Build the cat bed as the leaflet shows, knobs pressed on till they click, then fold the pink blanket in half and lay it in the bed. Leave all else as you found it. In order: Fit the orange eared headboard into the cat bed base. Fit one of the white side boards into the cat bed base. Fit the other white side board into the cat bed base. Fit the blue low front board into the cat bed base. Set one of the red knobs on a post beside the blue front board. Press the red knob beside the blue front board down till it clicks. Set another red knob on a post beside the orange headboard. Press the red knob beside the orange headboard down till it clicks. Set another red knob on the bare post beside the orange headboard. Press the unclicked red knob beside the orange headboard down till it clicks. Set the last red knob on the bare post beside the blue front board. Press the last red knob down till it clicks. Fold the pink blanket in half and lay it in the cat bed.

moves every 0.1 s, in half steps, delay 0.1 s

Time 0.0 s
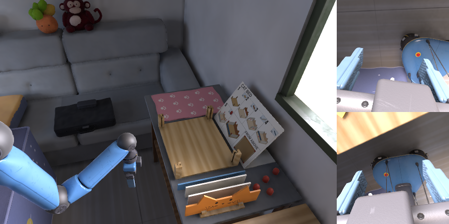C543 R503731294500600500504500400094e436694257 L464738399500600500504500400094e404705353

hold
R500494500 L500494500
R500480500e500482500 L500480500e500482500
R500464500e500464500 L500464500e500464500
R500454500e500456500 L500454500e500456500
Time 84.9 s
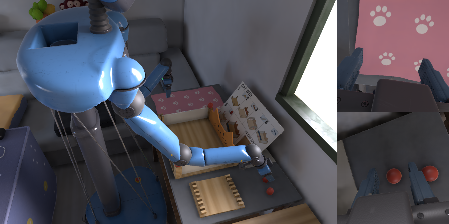C543 R631761417557582505509500400050e517711409 L499756580500600500526500403094e451723522

hold
R500500500
R502510502
R502528504
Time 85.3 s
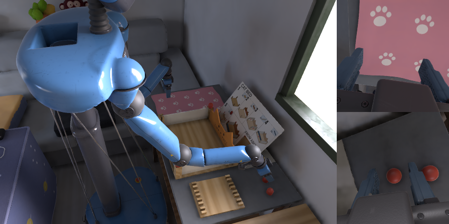C543 R631761417557582505509500400050e517711409 L499756580500600500526500403094e451723522

R502540504
R500542502
R498532500
hold
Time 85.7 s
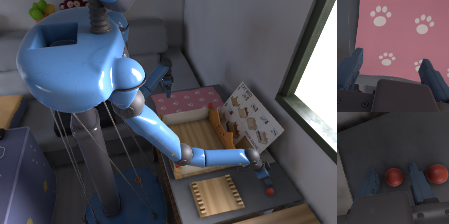C543 R631769418557582505509500400050e518710409 L499757580500600500526500403094e451723522

hold
hold
R500500500
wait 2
R500500500500500500460
R500500500500500500460
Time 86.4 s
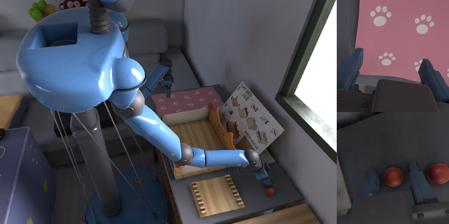C543 R631771418557582505509500400050e518710409 L499757580500600500526500403094e451723522

R498498500500500500460
hold
R500500500
R500500500500500500462
hold
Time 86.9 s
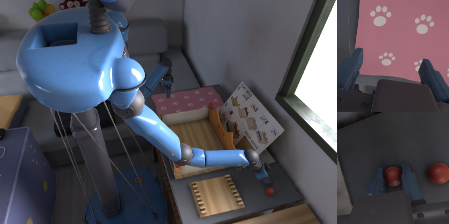C543 R631771418557582505509500400029e518710409 L499756580500600500526500403094e451723522

hold
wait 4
R500476500
R500448500
R494424504
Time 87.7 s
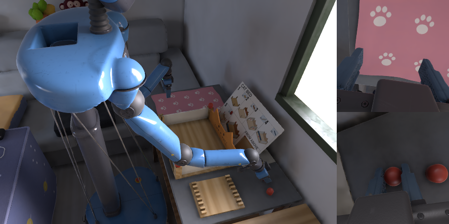C543 R631767418557582505509500400029e518710409 L499757580500600500526500403094e451723522

R486408510
R469408521
R453418533
R439436542
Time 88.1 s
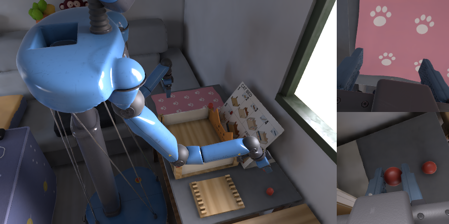C543 R626748421557582505509500400029e514713410 L499757580500600500526500403094e451723522

R429452550
R420468556
R416478558
R418484556
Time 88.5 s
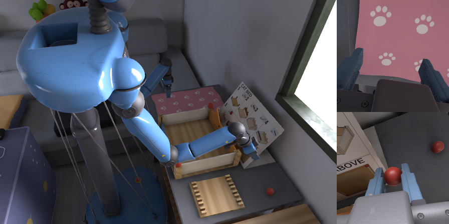C543 R610739432557582505509500400029e504717413 L499757580500600500526500403094e451723522

R425488552
R445502538
R469514521
R488514508
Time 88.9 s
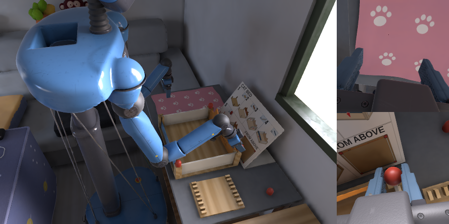C543 R596737441557582505509500400029e494721414 L499756580500600500526500403094e451723522

R498506502
hold
hold
R498504500
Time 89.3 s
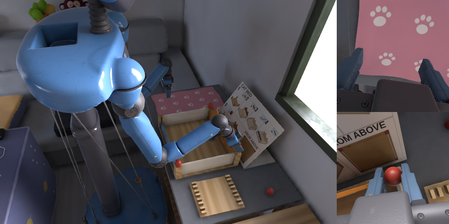C543 R595739442557582505509500400029e492721414 L499756580500600500526500403094e451723522

R498512500
R498518500
R500518500
hold
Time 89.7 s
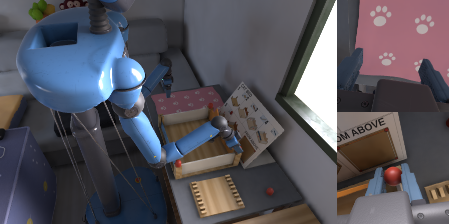C543 R595741442557582505509500400029e491722414 L499756580500600500526500403094e451723522

R500502500
hold
R498500500
R498500500500500500510
R500502500500500500506
R500504500500500500509
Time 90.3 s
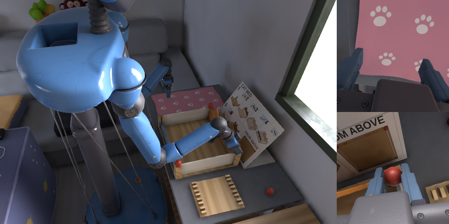C543 R595742442557582505509500400029e491722413 L499757580500600500526500403094e451723522

hold
R500498500
R500480500
R500462500
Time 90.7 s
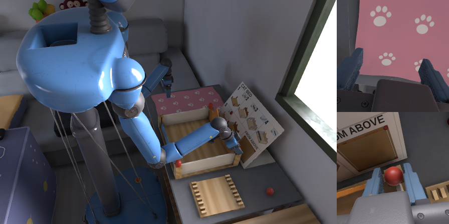C543 R595742442557582505509500400038e491722413 L499757580500600500526500403094e451723522

R502464500
R506476500500500500463
R508486500
R506492500
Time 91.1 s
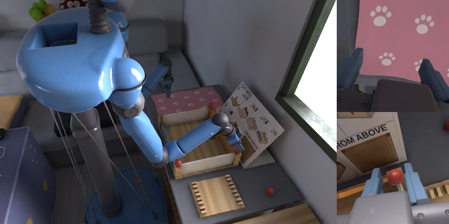C543 R596736442557582505509500400038e493721414 L499757580500600500526500403094e451723522

R504498500
R502504500
R500512500
R500518500
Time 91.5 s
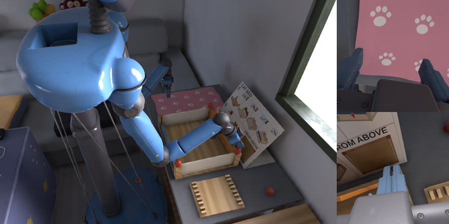C543 R596736442557582505509500400000e494721415 L499757580500600500526500403094e451723522

R504518500
R504526500
hold
R502522500
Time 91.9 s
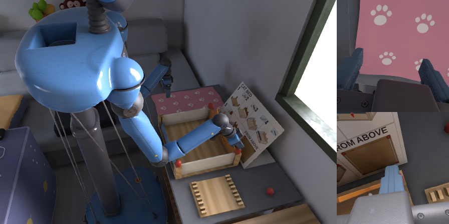C543 R596737442558581505509500400000e494721414 L498756580501600500526500403094e451723521

R500508500
R498494500
R498492500
R498492500
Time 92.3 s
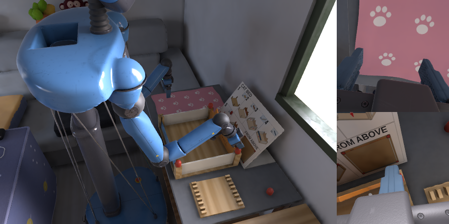C543 R597736442557582505509500400000e494721415 L499757580500600500526500403094e451724521

hold
hold
R502474496500502500540
R510456488500502500540
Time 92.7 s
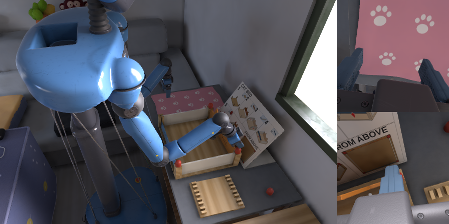C543 R596735442557582505509500400000e494721415 L499756580500600500526500403094e451723522

R527474469500504498540
R543506447500506496540
R554530433500508494537
R558548426500508492500
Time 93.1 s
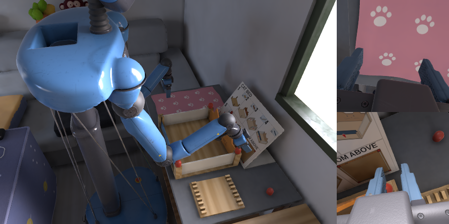C543 R603732434559581503505500400035e499719414 L499757580500600500526500403094e451723522

R560556424500508492500
R560556424500510494500
R560554426500510494500
R560554426500508492500
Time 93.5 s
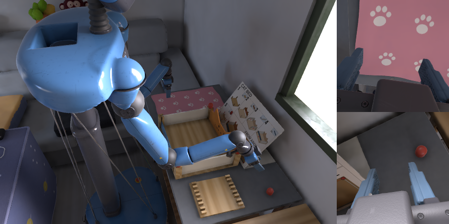C543 R617744417563578499498500400050e502718410 L499756580500600500526500403094e451723522

R560556426500508492500
R556554428500508494500
R539550449498506496500
R521544475498504496500
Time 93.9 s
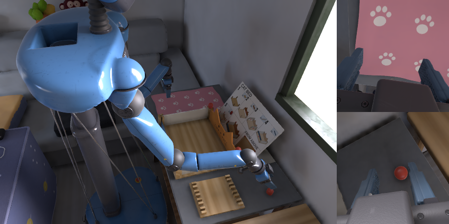C543 R629756401566575496493501400050e510715406 L499756580500600500526500403094e451723522

R506526490
R500508498
hold
hold
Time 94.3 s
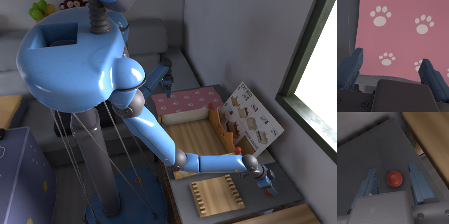C543 R631761399567574494491500400050e512714405 L499757580500600500526500403094e451723521

R502520502
R504538504
R502544504
R500538502
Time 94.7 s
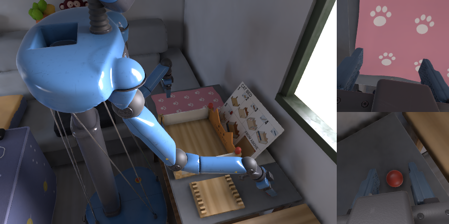C543 R631766400567574494491500400050e512714405 L499756580500600500526500403094e451723522

R498524500
hold
hold
hold
R500500500500500500460
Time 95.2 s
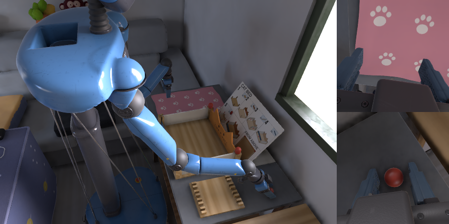C543 R631770400567574494491500400050e513713405 L499756580500600500526500403094e451723522

R500500500500500500460
R500498500500500500460
R500498500500500500460
hold
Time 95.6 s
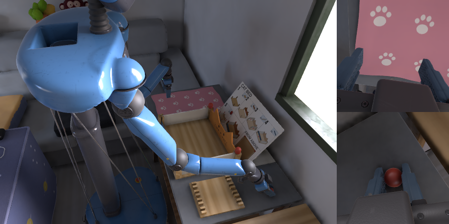C543 R631770400567574494491500400029e513713405 L499757580500600500526500403094e451723522

R500500500
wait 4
R498474500
R496444502
R484422512
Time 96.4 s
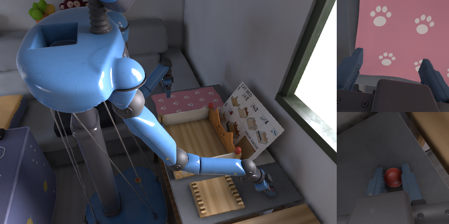C543 R631768400567574494491500400029e513714405 L499757580500600500526500403094e451723522

R465412521
R443424532
R427442544
R417462552
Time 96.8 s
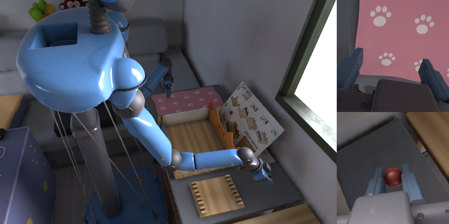C543 R624751404567574494492500400029e505717406 L499757580500600500526500403094e451723522

R410476556
R408482555
R408482555
R408480555
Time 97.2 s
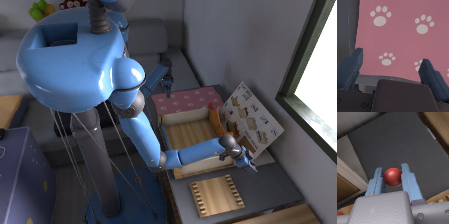C543 R605744416567574494491500400029e489723409 L499757580500600500526500403094e451723522

R408482555
R408482555
R408482555
R408482555
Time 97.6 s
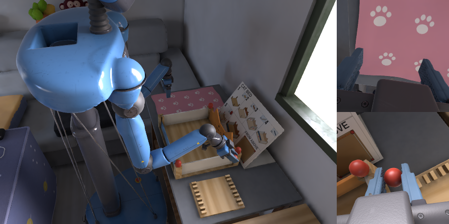C543 R584740428567574494491500400029e474725407 L499757580500600500526500403094e451723522

R412482554
R429486544
R451490531
R476496515
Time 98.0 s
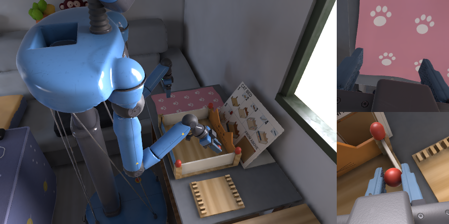C543 R566736439567574494491500400029e465725403 L499756580500600500526500403094e451723522

R492500506
hold
hold
hold
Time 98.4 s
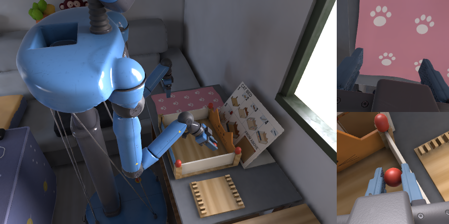C543 R563735442567574494491500400029e464725402 L499757580500600500526500403094e451723522

B498504500
B496510500
R498498502500500500500 B493517500
B490524500
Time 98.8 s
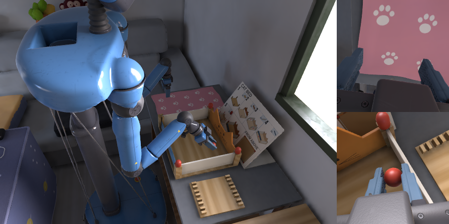C543 R562736443567574494491500400029e463725404 L498756582500600501526501403094e449723523

B487530500
B485535500
B484539500
B482543500
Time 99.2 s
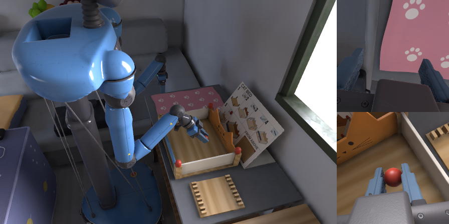C543 R553735454567574494491500400029e455725415 L489757592500600500526500403094e441723534

B481544500
B481544500
B482544501
B482543501
